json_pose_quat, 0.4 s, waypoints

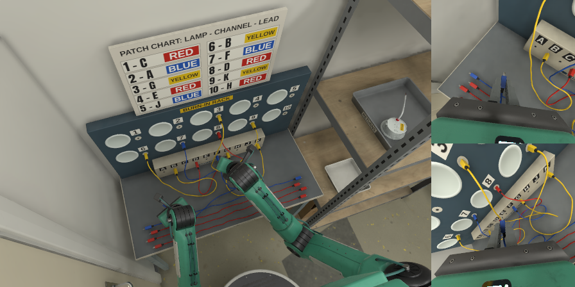R 643 23 1027, 67 6 -74, -42 -79 -44, 11. L 578 284 899, 50 26 -83, 42 -91 -2, 11. Base. Camera 211 210 2031, 45 -16 -88, -32 -95 1
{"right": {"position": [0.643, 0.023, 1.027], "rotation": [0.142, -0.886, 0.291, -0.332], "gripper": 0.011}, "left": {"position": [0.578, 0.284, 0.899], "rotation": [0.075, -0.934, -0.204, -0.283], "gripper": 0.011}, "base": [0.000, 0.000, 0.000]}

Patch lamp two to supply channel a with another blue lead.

{"right": {"position": [0.672, 0.101, 1.073], "rotation": [0.234, -0.900, 0.170, -0.328], "gripper": 0.000}, "left": {"position": [0.594, 0.268, 0.897], "rotation": [0.021, -0.947, -0.075, -0.312], "gripper": 0.000}}
